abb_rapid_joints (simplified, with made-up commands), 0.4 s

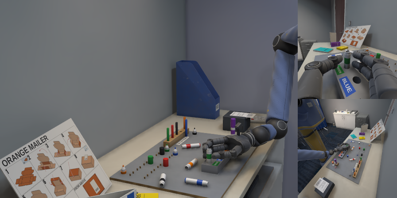R joints 50 62 -120 111 52 8 143, 613 -210 73, 71 70 -6, 70 -71 -1, 27, tips 0 -25 176, 15 24 177, -15 24 178. Torso joints 886. Base. Camera 586 1161 603, 18 -96 -23, -98 -18 -3
MoveAbsJ [50.1,62.0,-120.2,110.6,52.1,7.9,143.2], v10, fine, tool0;
g_MoveTo 26.6;
Set_thumb [0.0,-25.0,175.7];
Set_index [15.2,23.9,177.4];
Set_middle [-15.2,24.2,177.6];
Set_torso [886.4];
Set_base [0.0,0.0,0.0];

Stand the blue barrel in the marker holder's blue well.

MoveAbsJ [53.1,66.3,-121.8,115.8,49.1,7.1,139.5], v100, fine, tool0;
g_MoveTo 29.3;
Set_thumb [0.0,-26.6,176.7];
Set_index [15.2,25.7,178.4];
Set_middle [-15.2,25.5,177.6];
